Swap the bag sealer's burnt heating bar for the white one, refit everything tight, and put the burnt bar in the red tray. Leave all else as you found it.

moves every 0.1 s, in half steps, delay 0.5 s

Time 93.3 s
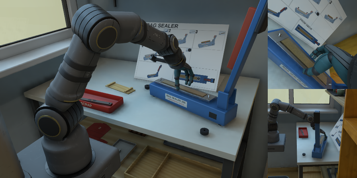C526 R543599461501600500575500567047t513509605i518568605m503568605e478525385

hold
hold
Rt500498500i499503500m500496499
Rt500494500i498508500m500482492
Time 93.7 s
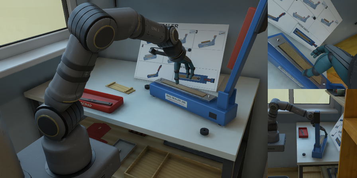C526 R543593461501600500575499567056t513505605i518573605m503573605e477525384

Rt500489500i496513500m501469477
Rt500487499i496513499m502468466
Rt500490498m502480466
Ri498503499m501492478
hold
Rt500499500m500500496
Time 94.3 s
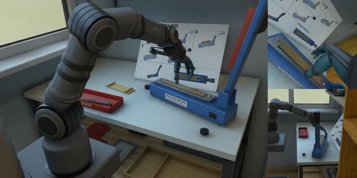C526 R543593461501600500575500567057t513501605i517578605m503563601e477525384

hold
Rt500502501i500499500m500500499
R493498510500498500500t500512501i500494501
R480498526500496500500i500489501
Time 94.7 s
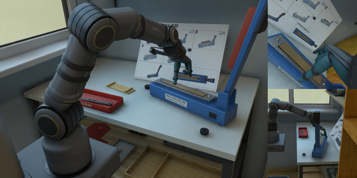C526 R543593461501600500575500567060t513490603i513588604m505537565e477525384

R461500548500490500500t500511501i500486501
R441500568499486502500t500511500i500486500
R427504584499482502500t500512500i500487500
R418508595499480502500t500504500i500497500
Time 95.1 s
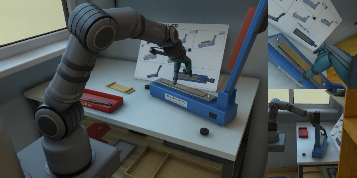C526 R543593461501600499575500567060t513490603i513588604m505537562e477525384

R415516600502480501500t500508500i500493500m500500498
R415524602502480501500t500501500i500498500m500500501e516514547
R415534600502478501500t500502500m500500501
R417542596502478501500i500498500m500500501
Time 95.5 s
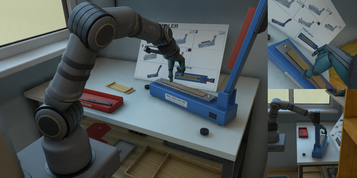C526 R536593469501600499571500570037t513505605i513572605m505537562e477524386

R423552588502480501500t500506499i500493499m500500499
R433558575502482501500t500502500i499500500m500500499
R451558555i500502500
R470554533500492500500m500500501
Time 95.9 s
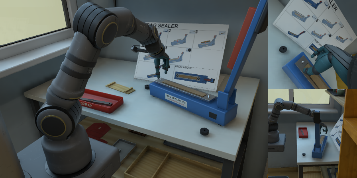C526 R523596484500600499563500578027t513511605i513566605m505537562e477525393

R487540514
R496526505
hold
hold
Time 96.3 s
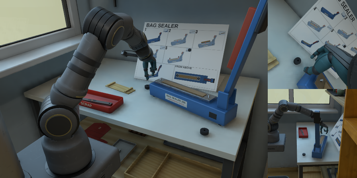C526 R511604498500600500554500584023t513514604i513563605m505537562e480529402

hold
hold
R502514501
R502528501
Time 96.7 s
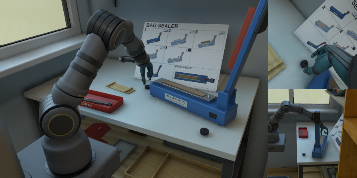C526 R508610501500600500552500585025t513513605i513566605m505537563e481531407

R502538501
R502538501t500504500i500498500
R500528500t500509500i500492500
R500516500t500511500i500488500
R501508498t500504499i500497500m500500499
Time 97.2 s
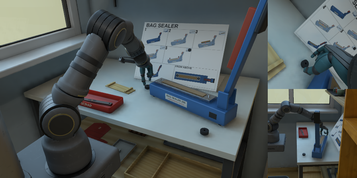C526 R508611501500600500552500585025t513513605i513566605m505537563e481531407

Rt501508498i501493499m500500498
Rt501511497i501490497m500500497
hold
Rm500500497
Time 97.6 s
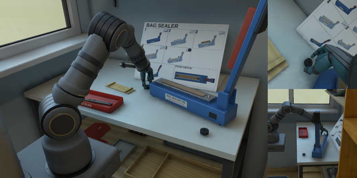C526 R509617501500600500552500585022t513516605i513564605m505537563e482533410

hold
Rm500500497
hold
R502496501
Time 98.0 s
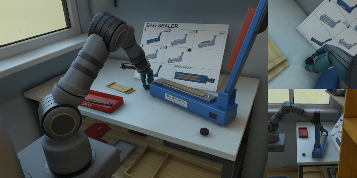C526 R509618501500600500552500585012t513523604i513557605m505537561e482533410

R500484500m500500497
R503466499
R508442493500496500500e506490468
R517422481500490500500m500501498
R532408464500480500500
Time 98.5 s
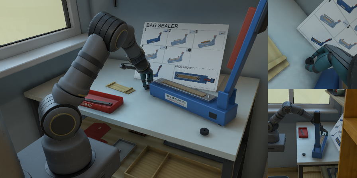C526 R509618501500600500552500585011t513523604i513557605m505537557e482533410

R544404447500472500500
R554404434500466500500
R559412428499464502500e542522407
R556442433501468503500
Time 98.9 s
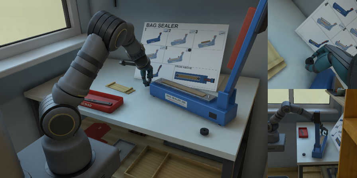C526 R509612500500600500551500586011t513523604i513557605m505537554e482532408

R547476444502474501500
R532508464500482500500
R517524481
R507524494
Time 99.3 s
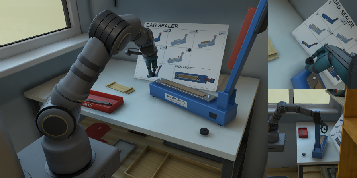C526 R516598492501600500539500592012t513523604i513557605m505538553e485531396

hold
hold
R500502500
hold
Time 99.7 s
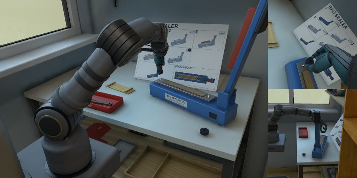C526 R523594484500600500526500597012t513523604i513557605m505538553e491535386

hold
R500502500
R498504499
R497506501
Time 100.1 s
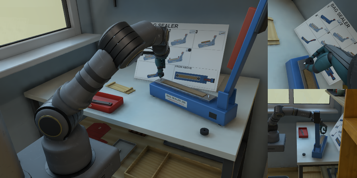C526 R523596484500600500524500597012t513523604i513557605m505538553e492536386

R497506501
R499508502
R500510500
R500512500
R500514500
R500512500
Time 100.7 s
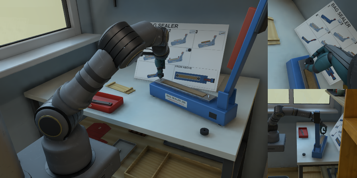C526 R523597484500600500525500597012t513523604i513557605m505538553e492536385

Rt500510498
hold
hold
R500502500502516501500
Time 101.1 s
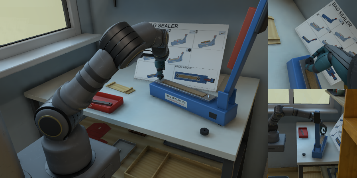C526 R523598484500600500525500597012t513523604i513557605m505538553e492536386

R500500500502532501500
R500500500500546500500
R502502501500550500500t501507498i501493499
R502500501500538500500t501502500i500498500
R502500501500524500500t501499500i500501500
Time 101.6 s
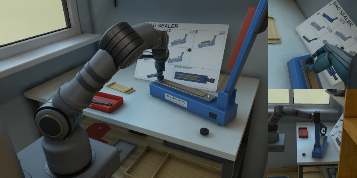C526 R523600484500600500525500597012t512523604i513557605m505538553e492536386

R503502499t501499500i500501500
Rt501498500i500502500
Rt501498500i500503500
Rt501493500i500506500m500500501
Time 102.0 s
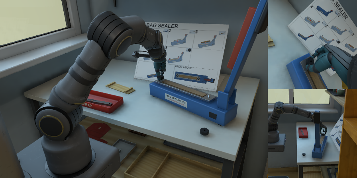C526 R522600484500600500546500589012t511523604i513557605m505538553e486530389

Rt501493500i500506500m500499505
Rm500500505
Rm500500505
Rt500498500m500500505
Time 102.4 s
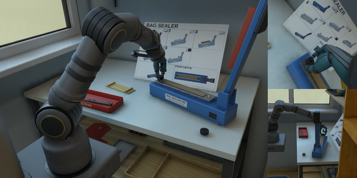C526 R523600484500600500552500585015t512521604i513559605m505538553e482528392

hold
Rm500499503
R500500500
R494500493
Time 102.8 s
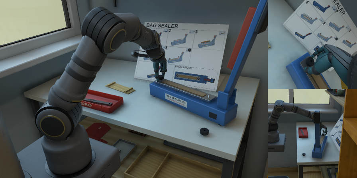C526 R523600484500600500552500585024t512514604i513565605m505537557e482528392

R492500483
R501500470
R509500460
R504500456
R492500455e483490464
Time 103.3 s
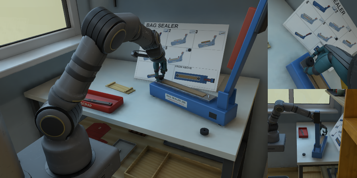C526 R523600484500600500552500585025t512513604i513565605m505536562e482528392

R469500466i500495500e475484473
R455500484i501493500e468482488
R447500511
R451502535i502493500
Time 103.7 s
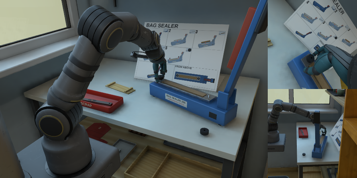C526 R522600480500600500552500585027t512513604i513569605m505536562e480527389

R474502552i502499500
R505504553i501503501
R533504534i501505501
R547502512i500504500
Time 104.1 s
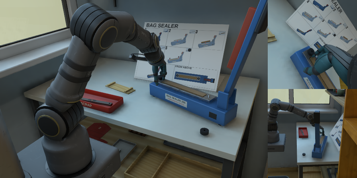C526 R520600474500600500553500585026t512513604i511566605m505536562e475524385

R550500487i499505500
R543500467i498505500
R523502453i498501500
R498502451i498497500
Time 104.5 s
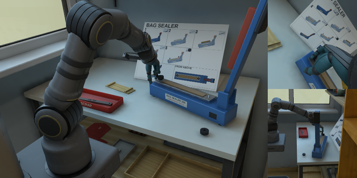C526 R515600480500600500553500585023t512513604i513561605m505536562e476524389

R473502464i499494500
R453500483i500492500
R448500509i501491500
R449500534i502491500
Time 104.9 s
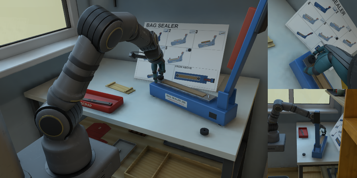C526 R522600481500600500552500585028t512513604i514570605m505536562e481527389

R469502554i502497500
R504504554i501502500
R533504534i501504500
R547502512i500504500
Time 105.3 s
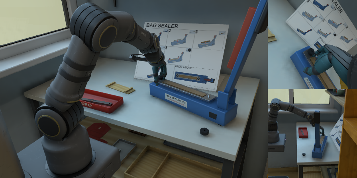C526 R521600474500600500553500585028t512513604i510571605m505536562e476524385

R549500485i499505500e533518484
R544500465i498506500e519510471
R524502452i498502500
R498502451i498497500
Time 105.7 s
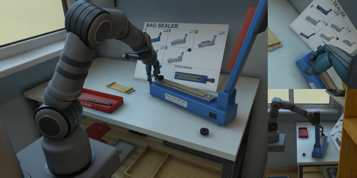C526 R515600480500600500553500585023t512513604i513560605m505536562e475524390

R470500465i499495500
R455500484i500493500
R448500509i502491500
R449500536i502491500
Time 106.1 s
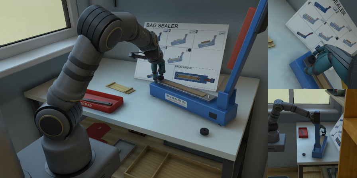C526 R522600481500600500552500585028t512513604i514570605m505536562e481527389

R469500554i502496500
R504504554i501502501
R533504534i501504501
R545502516i500504501
